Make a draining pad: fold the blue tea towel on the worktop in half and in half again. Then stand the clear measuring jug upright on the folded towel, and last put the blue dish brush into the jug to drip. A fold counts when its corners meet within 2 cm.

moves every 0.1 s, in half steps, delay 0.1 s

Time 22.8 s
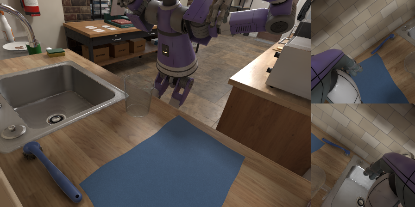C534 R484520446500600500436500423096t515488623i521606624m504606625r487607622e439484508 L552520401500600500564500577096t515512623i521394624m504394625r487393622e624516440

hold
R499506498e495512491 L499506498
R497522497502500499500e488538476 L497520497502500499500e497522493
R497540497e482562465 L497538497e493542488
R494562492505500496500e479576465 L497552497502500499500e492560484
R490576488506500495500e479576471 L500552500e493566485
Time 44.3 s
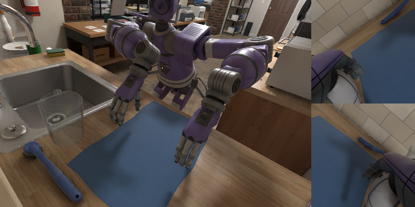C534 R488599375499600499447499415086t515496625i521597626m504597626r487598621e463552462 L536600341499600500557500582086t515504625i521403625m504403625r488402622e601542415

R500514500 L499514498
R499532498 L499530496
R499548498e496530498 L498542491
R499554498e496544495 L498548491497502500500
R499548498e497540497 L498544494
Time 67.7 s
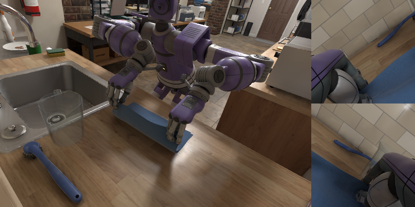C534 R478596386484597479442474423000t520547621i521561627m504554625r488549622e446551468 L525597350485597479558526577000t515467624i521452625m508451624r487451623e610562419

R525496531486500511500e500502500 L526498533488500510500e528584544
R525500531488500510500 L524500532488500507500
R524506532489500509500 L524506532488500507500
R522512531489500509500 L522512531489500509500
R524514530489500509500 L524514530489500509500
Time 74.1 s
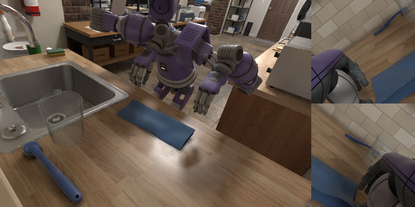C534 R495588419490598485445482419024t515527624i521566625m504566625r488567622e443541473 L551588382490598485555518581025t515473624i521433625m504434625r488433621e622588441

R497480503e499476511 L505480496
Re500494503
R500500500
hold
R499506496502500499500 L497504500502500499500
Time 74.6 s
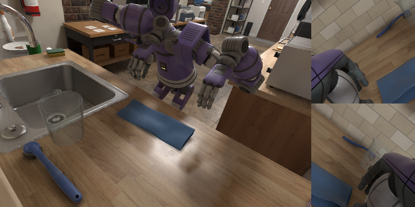C534 R495583420491599486445483418024t515527624i521566625m504566625r488567622e443534476 L553583381490599486555517582025t515473624i521433625m504434625r488433621e622585438

R497522484505500493500 L489518496507500499500
R496542473510500487500 L480538491513500497500
R492564458516500479500 L469558487522500495500
R492574452518498475500 L462570485526502494500
R495570465514498479500 L466568486525502495500
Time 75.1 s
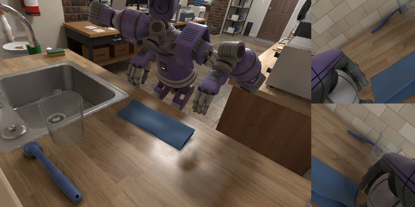C534 R494591415499600493444494418024t515527624i521566625m504566625r488567622e441541474 L549590380493600495555508583025t515473624i521433625m504434625r488433621e621582436

R500560482507500487500 L474562490517500496500
R504548499 L487552500510500497500
R508538509 L497542505
R509528514 L502534509e511508517
R509522514 L506524511
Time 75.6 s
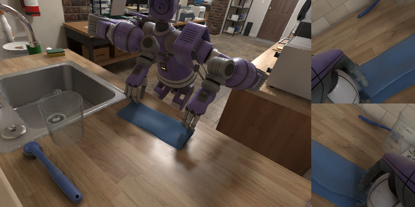C534 R495606411510600500444505417024t515527624i521566625m504566625r488567622e440551472 L543605379496599509556494582025t515473624i521433625m504434625r488433621e620578432

R507518515 L506518511
R509514514 L504514512
R503508507
L501502502
hold
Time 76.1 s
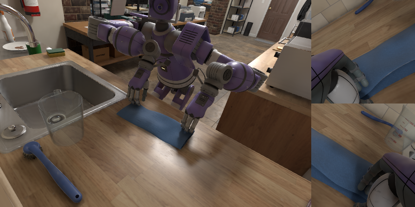C534 R497610414510600499444505417024t515527624i521566625m504566625r488567622e440553472 L544610382496600509556495583025t515473624i521433625m504434625r488433621e621580436

R500500500
hold
L500500500
R500504500 L500504500
R500506500 L500508500
R500508500 L500508500
R500508500 L500508500
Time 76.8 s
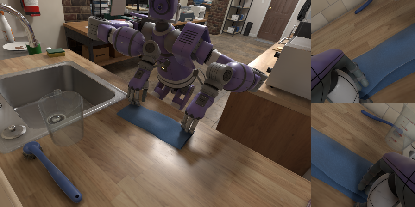C534 R497611414510600499444505417024t515527624i521566625m504566625r488567622e440554472 L544611381496600509556495583025t515473624i521433625m504434625r488433621e622581436

R500508500 L500510500
R500508500 L500508500
L500504500
hold
Rm500500501
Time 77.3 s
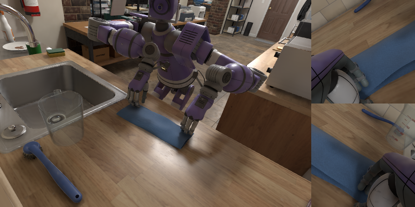C534 R496612414510600499444505417024t515527624i521566625m504566625r488567622e440555471 L544612381496600509556495582025t515473624i521433625m504434625r488433621e622581436

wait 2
Lm500499501
R501502502
R504502505m500501501 L500504503
R505504509 L499504506
R504502512 L499502508
R504504512 L500502510
R504504512 L500504510
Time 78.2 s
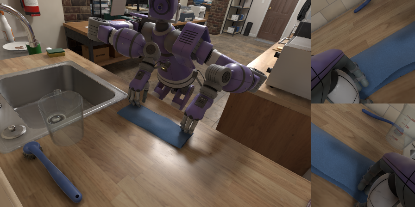C534 R497612415510600499444505417024t515527624i521566625m504567625r488567622e440554472 L544612382496600509556495583025t515473624i521433625m504434625r488433621e622581437

R504504512 L501504507
R502504509502500499500m500499500
hold
hold
hold
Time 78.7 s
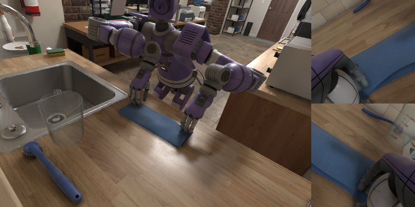C534 R498612417510600499444505417024t515527624i521566625m504567625r488567622e439554472 L544612384496600509556495583025t515473624i521433625m504433625r488433621e622582438

R501486502m499499500 L500486503
R500468503m499498500 L501468502
R495452507498502504500m500499500 L507454497496500501500
R491446515495502509500 L515446493491502502500m500500499
R486444524493504516500 L525444490484502503500
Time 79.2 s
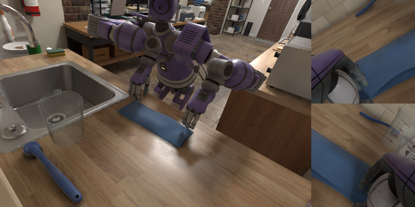C534 R497605419508600498444503418023t515527624i521566625m504566625r488567622e439551472 L545605383496600507556497583025t515473624i521433625m504433626r488433621e622582437

R481448531492504519500m500501500 L531448488478504502500
R483456527493504516500 L530456489481504502500
R487470519494504512500 L522470492487502500500
R492486509 L512484493493500501500
R498496504500500503500
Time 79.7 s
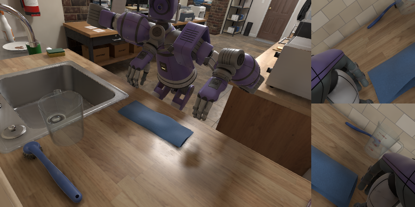C534 R493594425495600492441490420024t515527624i521566625m504567626r488567622e440541475 L552594380494600492558510581025t515473624i521433625m504433625r488433621e622585440

R500500500
hold
R500500497 L497502500502500499500
R499506480503500495500 L482506494506500498500
R497512461508500491500 L464512488510500497500
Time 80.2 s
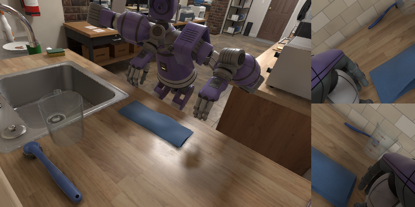C534 R493594424494600492441490419024t515527624i521566625m504567626r488567622e440540475 L552594380494600493558509581025t515473624i521433625m504433625r488433621e622586440

R492520437511500486500 L441518478515500493500
R490526418513500481500 L425524474521500491500
R491530412515500480500 L419528473524500491500
R493530421513500481500 L426530475521500494500
R494534448508500488500 L449534485515500496500m500501500
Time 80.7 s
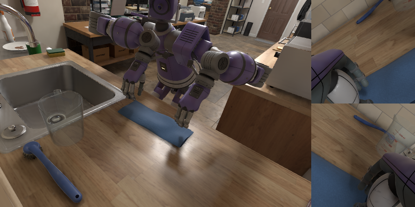C534 R492600406509599505441509420024t515527624i521566625m504567626r488567622e442548472 L535600375501599510558491581025t515473624i521433625m504433625r488433621e615569424

R497540474502500493500 L471538493509500498500
R501538494500500497500 L488536502
R503530503 L498530504
R504522505 L502526506
R502516506 L502518506
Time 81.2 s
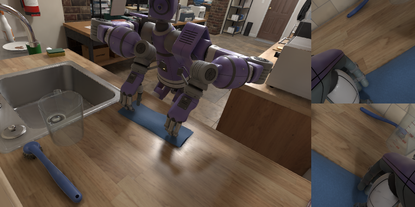C534 R492609402514599508442514420024t515527624i521566625m504567626r488567622e443554469 L529609374503599516558486580025t515473624i521433625m504434625r488433621e610562418

R502514509 L501514507
R502512509 L502512509
R501508504 L504508505
Lm500499501
hold
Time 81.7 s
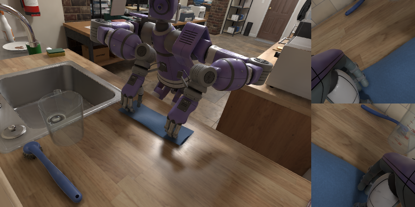C534 R492611403513599507442514420024t515527624i521566625m504566625r488566622e443556469 L530611375502599515558486580024t515473624i521434625m504434625r488433621e611564420

hold
R500484500 L500484500
R500464503500500500500i500500501 L502464499500500500500
R493446511497500505500 L512446496493500501500
R486440524492498512500 L524440491485498504500
R481436536487496519500 L538436487479496506500
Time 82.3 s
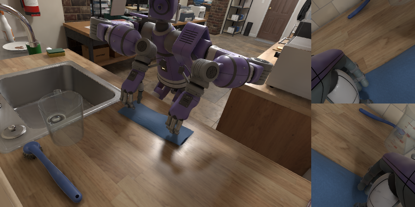C534 R491605404512599506442512420024t515527624i521567626m504567625r488566622e442552470 L531605375502599514558488580025t515473624i521434625m504433626r488433621e611564420

R477438542485496520500 L544438485475496507500
R481450536488496517500 L539450484478496505500e521526526
R485466525492498512500 L527466489485498504500e511512517
R492482512495498507500 L513484494
L504494499497500500500
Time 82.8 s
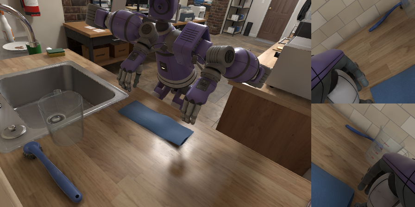C534 R486591412497600495444494418024t515527624i521566626m504567625r488566622e437541476 L540591371496600496556506583025t515473624i521434625m504433626r488433621e617571427

hold
hold
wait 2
L500500497
L501502494501498502500
L501502494
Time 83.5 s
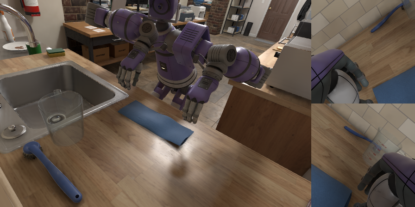C534 R486590413496600494444493417024t515527624i521566626m504567625r488566622e437541477 L540590370497600494556507583025t515473624i521434625m504433626r488433621e617571427

L502502493500498503500e496512498
L501500492500496503500e493518495
L500500490501496504500e493516495
L498502488501496504500e493514495
L497504487501498504500e492514493
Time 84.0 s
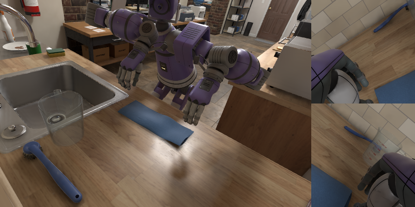C534 R486590413496600494444493417024t515527624i521566626m504567625r488566622e437541477 L541591368494600495553507584025t515473624i521434625m504433626r488433621e616574426

L493502485501498504500e490516490
L490502485502496506500e490516490
L487500484502496506500e484518487
L486500486501498504500e483518485
L482498484499500506500e483514485
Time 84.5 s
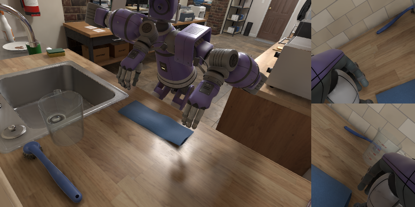C534 R486590413496600494444493417024t515527624i521566626m504567625r488566622e437541477 L538591365490599496551508586025t515473624i521434625m504433626r488433621e613578423

L479498484e476514480
L475496485501500504500e475512479
L470494486500502503500e475510479
L469490484498502504500e470506476
L467486485497502503500e471504477
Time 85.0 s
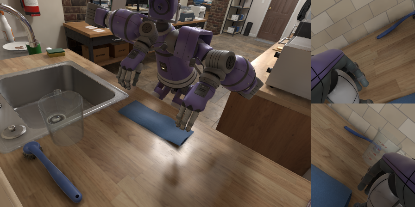C534 R486590413496600494444493417024t515527624i521566626m504567625r488566622e437541477 L532590361486599497551510586025t515473624i521434625m504433626r488433621e607581418

L466486486e470500476
L466482486496502501500e470494476
L469480487494504499500e475490479
L470478488494504499500e476488480
L471476490496502498500e476484480
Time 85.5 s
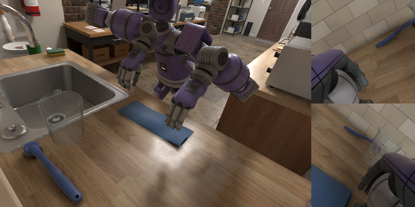C534 R486590413496600494444493417024t515527624i521566626m504567625r488566622e437541477 L524586357486599494553513584025t515473624i521434625m504433626r488433621e600580412

L474476490495502497500e478484482
L477476490493502498500e479480484
L479478494493500498500e486484489
L482478494493500498500e486480489
L485480494e487484490
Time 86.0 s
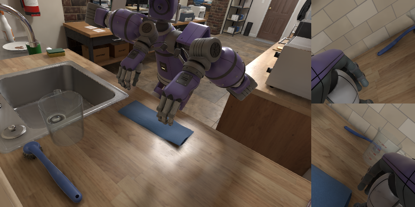C534 R486590413496600494444493417024t515527624i521566626m504567625r488566622e437541477 L517580354488599489554515583025t515473624i521434625m504433626r488433621e594576407

L488484494496500498500e488488492
L492488496496500498500e491492495
L495490497e495490497
L497492497499500498500
hold
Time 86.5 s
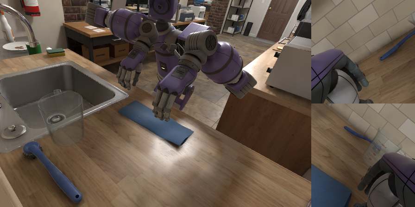C534 R486590413496600494444493417024t515527624i521566626m504567625r488566622e437541477 L514576353490598486555517582025t515473624i521434625m504433626r488433621e591572405

hold
R497498500t500499501i500501500r500501500 L497502500t500501501i500499500m500499500r500499500
R487488490498498501500t500494501i500506500m500506500r500507500 L483504495498500501500t500505501i500494500m500494500r500494500
R475476479495496504500t500494500 L467506488497500503500t500505500
R457460466493492503500 L448510480494500505500
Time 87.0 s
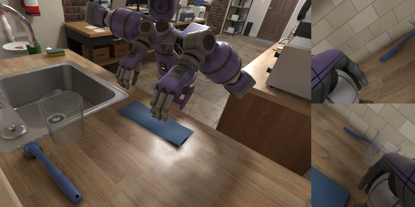C534 R484589411496600494445492417030t515524625i521570626m504570625r488571622e437540477 L512576352490598485555518582031t515476625i521430625m504430626r488430621e589572405

R443448456491488505500 L432516473493500503500
R436444449489486506500t500499500 L421518469491500505500
R433446446488486507500 L415518468489498506500
R431454440487486506500 L415518468489498506500
R427464436485484507500 L414518467489498506500
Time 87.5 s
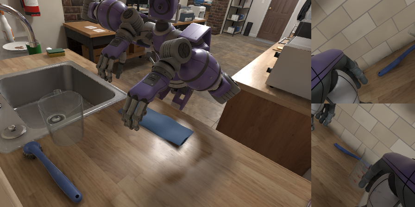C534 R469576398492598484455482412036t515521624i521572626m504573625r488573622e432538483 L493580344486597478553526581036t515478624i521428625m504427626r488427621e575577400

R426478431485482507500 L413518465491500508500e431508491
R428488430484482505500 L414518467491500508500
R433498433485484504500 L424516469491498505500
R438506440485486504500 L432514473491498505500
R452508451488488504500 L448512480
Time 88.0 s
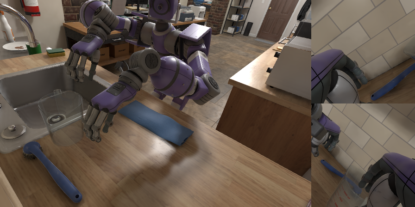C534 R450571380491595471470469410036t515521624i521572626m504573625r488573622e428542484 L471584335482594471551534579036t515478624i521428625m504427626r488427621e556580398

R468506467493492503500 L466508486495500504500
R486502483496496501500 L484502493
hold
hold
hold
hold
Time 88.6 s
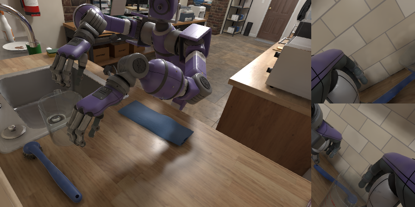C534 R444572374491593466475464410036t515521624i521572626m504573625r488573622e428546483 L464586333480593468550537578036t515478624i521428625m504427626r488427621e548580399

hold
hold
R503502500
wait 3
R500520500
R497540500
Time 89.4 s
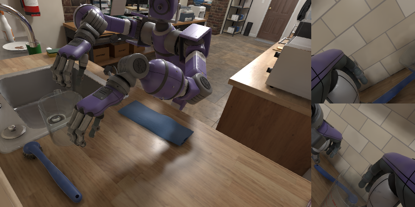C534 R444572374491593466475464410036t515521624i521572626m504573625r488573622e428546483 L464586333480593468550537578036t515478624i521428625m504427626r488427621e548580399

R497554500498498501500
R497556500
R500552500
R499542498
R500526500
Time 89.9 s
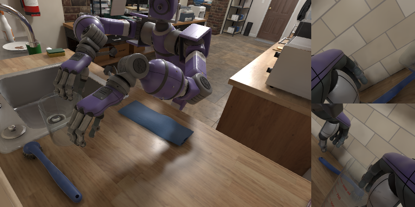C534 R444585374491593465476464410036t515521624i521572626m504573625r488573622e426553483 L464586333480593468550537578036t515478624i521428625m504427626r488427621e548580399

hold
hold
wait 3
R497498500
hold
hold
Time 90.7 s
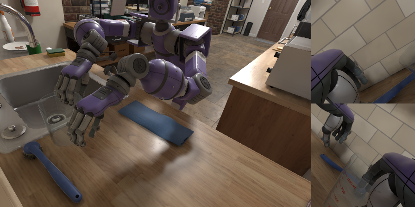C534 R444588374491593465476464410036t515521624i521572626m504573625r488573622e426555483 L464586333480593468550537578036t515478624i521428625m504427626r488427621e548580399

hold
Rt500505500i500493499m500495500r500495500
hold
Rt500505500i500494500m500495500r500495500
Rt500504500i500496500m500494500r500495500
Rt500504500i500495500m500495500r500495500
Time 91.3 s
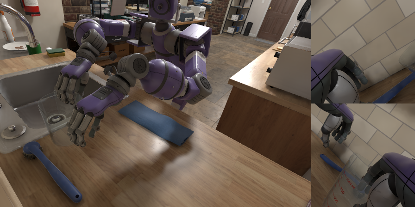C534 R443588374491593465476464410025t515526624i521565625m504567626r488568622e426555483 L464586333480593468550537578036t515478624i521428625m504427626r488427621e548580399

Rt500504500i500494500m500494500r500495500
Rt500504500i500495500m500494500r500495500
Rt500504500i500495500m500494500r500495500
Rt500505500i500494500m500494500r500497500
Rt500505500i500495500m500494500r500500499
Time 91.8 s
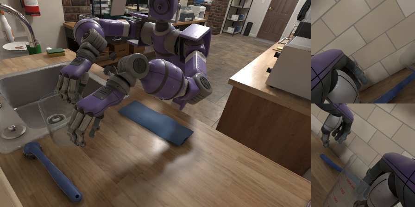C534 R443588374491593465476464410010t515532624i521557626m504558626r487561622e426555483 L464586333480593468550537578036t515478624i521428625m504427626r488427621e548580399

Rt500505500i500494500m500494500
Rt500505500r500501500
Rt500504499i500497499m500498499
Rt501512495i499493496m501497497r500499500
Rt502518493i499491495m501495497r500497499
